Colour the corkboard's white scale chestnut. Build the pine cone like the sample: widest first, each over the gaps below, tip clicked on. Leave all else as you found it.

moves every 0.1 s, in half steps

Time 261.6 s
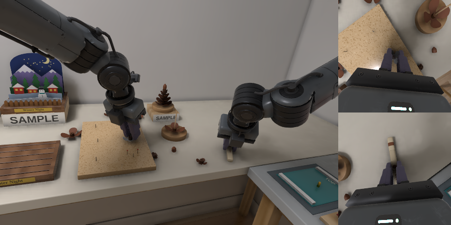C524 R554585389511585552598500480015e621491363 L481581387517593533590500456018e430484305

L500478500
L500460500
L498450500
L498456500
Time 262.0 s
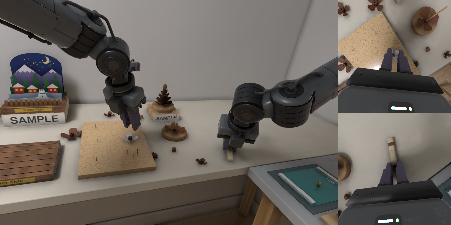C524 R554585389511585552598500480015e622491363 L481572387517593533590500456018e427482304

L500472500
L500486500
hold
hold
hold
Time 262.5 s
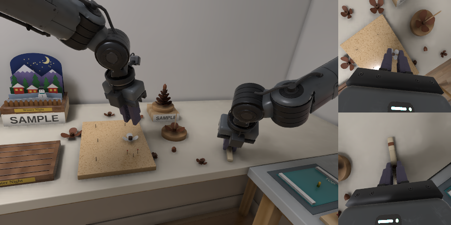C524 R554585389511585552598500480015e621491363 L481569387516593533590500456018e426481304

R500490500
R498476500502498500500
R494460502502490500500
R486448503500480500500e520478530 L502498500
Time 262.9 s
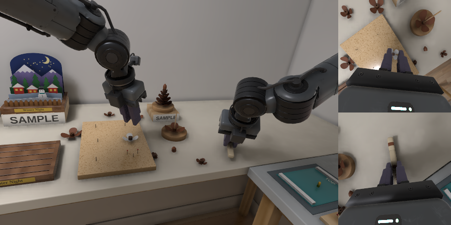C524 R553580389509585553599500483015e623489366 L481569387517593533590500456018e426481304

R469444506500456500500e529470532 L502486500
R455444504500436500500 L504472502502506498515
R449442506500426500500 L515460509504528494500
R446442504500422502500 L531452513505554488500e488484525
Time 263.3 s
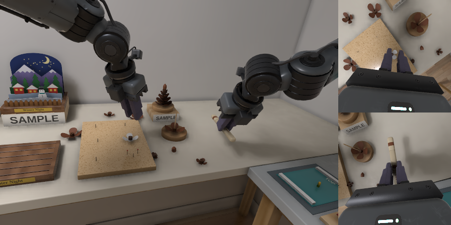C524 R545567390487585551597499525015e630482374 L483564388521592533585499448018e424479305

R446442504500420502500 L543448517507572485500
R446442500500420500500 L551446518507582483500
R446442500498420500500 L551446516509588483500
R450442500498420502500 L549446514510588481500
